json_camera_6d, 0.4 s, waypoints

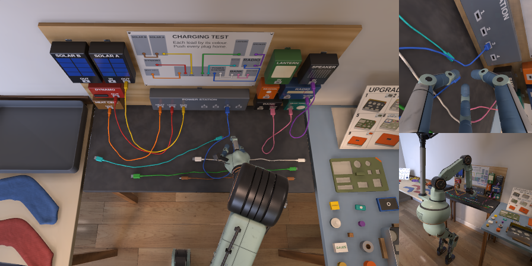R 129 45 1096, -8 -58 81, 84 -47 -25, 26, tips 0 -22 147, 18 10 147, -18 10 147. Base. Camera 1877, 1 -35 -94
{"arm": {"position": [0.129, 0.045, 1.096], "rotation": [-0.532, -0.667, -0.522, 0.843, -0.473, -0.255], "gripper": 0.026, "thumb": [0.000, -0.022, 0.147], "index": [0.018, 0.010, 0.147], "middle": [-0.018, 0.010, 0.147]}, "base": [0.000, 0.000, 0.000]}

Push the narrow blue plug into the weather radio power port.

{"arm": {"position": [0.128, 0.043, 1.111], "rotation": [-0.532, -0.679, -0.505, 0.843, -0.480, -0.242], "gripper": 0.026, "thumb": [0.000, -0.021, 0.146], "index": [0.018, 0.010, 0.146], "middle": [-0.018, 0.010, 0.146]}, "base": [0.000, 0.000, 0.000]}
